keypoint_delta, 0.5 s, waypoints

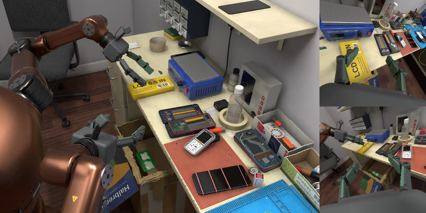R -106 572 609, 35 36 87, 92 4 -39, 104. L -54 618 933, 73 63 -26, -22 -15 -96, 100. Camera 722, 0 64 77, 100 0 0

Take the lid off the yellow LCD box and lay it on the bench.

R495525735543549479516547431 L548483507452576548358570551
